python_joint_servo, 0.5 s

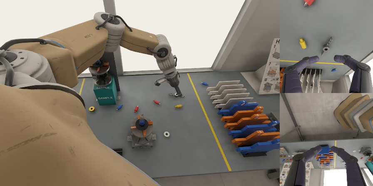R joints 126 58 -98 124 -84 22 24, 352 -299 312, 18 18 -97, -71 70 0, 24, tips 0 -21 146, 0 20 147. L joints 81 37 -106 72 -43 -4 7, 543 284 51, 36 -20 -91, 47 88 0, 36, tips 0 27 130, 0 -26 131. Torso joints 565. Base. Head 48 50. Camera 70 57 610, 43 48 -77, 74 -67 0
right.servo_j([2.205, 1.009, -1.706, 2.171, -1.463, 0.393, 0.421])
right.gripper.move(0.024)
right.move_thumb(0.000, -0.021, 0.146)
right.move_index(0.000, 0.020, 0.147)
left.servo_j([1.412, 0.642, -1.849, 1.253, -0.743, -0.068, 0.122])
left.gripper.move(0.036)
left.move_thumb(0.000, 0.027, 0.130)
left.move_index(0.000, -0.026, 0.131)
torso.move(0.565)
base.move(0.000, 0.000, 0.000)
head.move(0.837, 0.872)

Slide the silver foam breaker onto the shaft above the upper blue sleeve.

right.servo_j([2.205, 1.009, -1.706, 2.169, -1.463, 0.394, 0.420])
left.servo_j([1.403, 0.640, -1.846, 1.258, -0.727, -0.096, 0.142])
left.move_index(0.000, -0.027, 0.130)
